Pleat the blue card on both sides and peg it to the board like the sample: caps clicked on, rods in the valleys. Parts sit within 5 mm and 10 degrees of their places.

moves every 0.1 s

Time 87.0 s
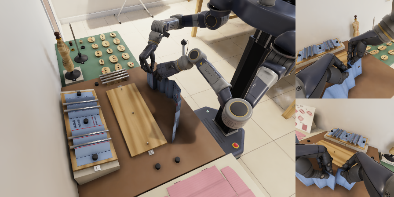C549 R503667445520588457414495449000t515540624i522551626m505551624r487549623l472549610e549649548 L514667438475588541596516524000t516458623i521447626m504449624r487453621l473451609e580640350

R511499491501499498500m500493496r503491495 L502499501500492502500
R510499493 L502499501500493501500t503468483i497524488m501508496
R509499495500499499500 L502499501500495501500
R508499496 L501499502500496500500
R506499497500498500500r501493496
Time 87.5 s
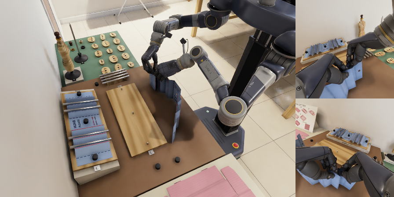C549 R506667443522588458415496447000t515540624i522551626m505551624r488548622l472549610e548648547 L514667439470588538592517534000t516458623i522448626m505448624r487453621l473451609e577642354

R503500498 L501500501500498500500
R495500502499499501500 L501499500501499500500
R487499506499499502500 L501499500502499498500
R487499511499498503500 L501499500502499497500
R491500514498499503500 L501499501501499498500t503469483m499510495
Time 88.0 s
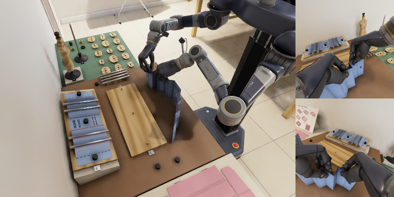C549 R501667447521588457417492445000t516540624i522551626m505551624r488548622l472549610e549649548 L514667438472588539592513536000t516458623i522447626m505448624r487453621l473451609e577642355

R496500513498499503500 L501499501501499498500
R499499510e508500506 L501499500502499498500
R500499505500500501500
hold
hold
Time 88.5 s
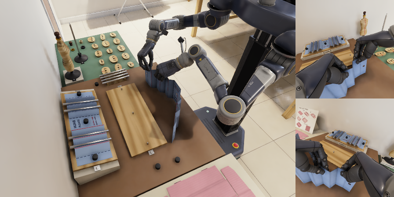C549 R500667450519587455418490444000t516540624i522551626m505551623r488548622l472549610e553651550 L514667439473588540592511538000t516458623i522447626m502448624r487453621l473451609e577642355

hold
R501499500
hold
Lm502510494
L502500499500500499500
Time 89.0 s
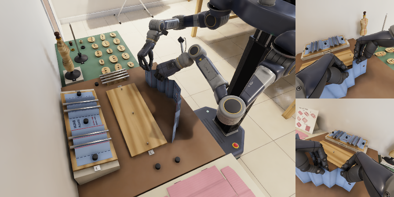C549 R500667450519587455418490444000t516540624i522551626m505551623r488548622l472549610e553651550 L514667439473588540592511538000t516458623i522447626m502449624r487453621l473451609e577642355

hold
L502499500500500500500
Rt503527487i497484493m500495497r500495497 Lt502472486i497522489
Rt501510497i499495498m500498499r500498499 Lt501479491i498518492m503507496
R501498500t500499500i499501500m500501500r500501500l500501500 Lt500484494i498516494m503506497
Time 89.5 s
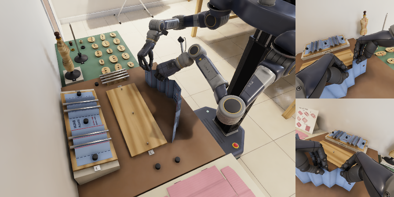C549 R500667450519587455418490444000t516539625i523552626m505551624r488549622l472549610e553651550 L514667439474588540592510538000t515459624i520447626m503449624r487453621l473451609e576642355

Rt499498500i499502500m500502500r501502500l500503500 Lt499487495i499514495m503505497
R500498501t500498499i500503500m500504500r501503500l500504500 Lt499489496i500513495
R497499509500501501500t500497499i500504500m500505500r500504500l499505500 Lt499490496i498511496m500504498
R493501519500503501500t499493500i499511500m500508501r500511500l499513500 L501499499t499490497i498509497m500503499
R492502521500503500500t499493500i499509500r499511500l500510500 Lt499491497i499506498
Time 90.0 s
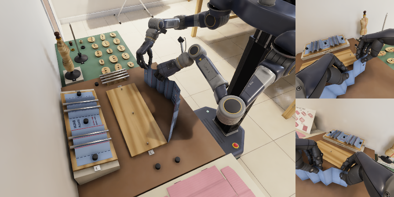C549 R498667456517588455416489447012t516532624i522559626m505559624r488558622l471559610e556651551 L514667439474588540592510538000t514461625i521450625m504449624r487453621l473451609e576642355

R494501518500502500500t499496500m499505501 Lt500491497i500505498
R497500510t499500500i499501500l501504500 Lm500503498
hold
Li500504499m500502499
Rt500501500 Lt501491498
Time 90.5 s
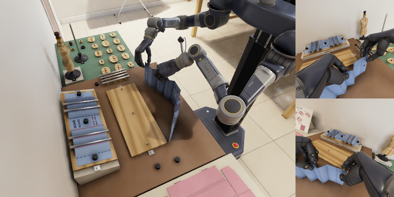C549 R496668460517588455415489448016t515531624i521562626m504562625r487563622l473565610e558652553 L514667439474588540592510538000t514462624i521450626m504448624r487453621l473451609e576642355

hold
hold
Rt500501500i500498499r500498500l500498500 Lt500492497i499505498m500503498
R503498501500496500500t500505500i500493499m500496500r500494500l500494500
R505497501500493500500i500494500
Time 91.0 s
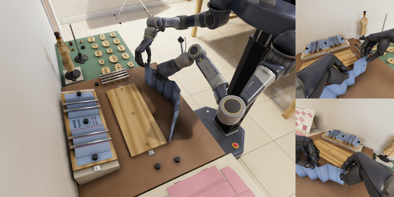C549 R497667460518588455418489445010t515534624i521558625m504560625r487559622l473561610e558652553 L514667439474588540592510538000t514462625i521450625m504448624r487453621l473451609e576642355

R504497500500493500500t500505500m500496500r500494499l500494500e496495501
R502497500501495500500t500504500i500495500m500496500r500494499l500494500e495494501
Rt500504500i500494500m500496500r500494500l500494500
Rt500504500m500496500
Rt500500499i500499499m500496500 Lt502492498i500503499
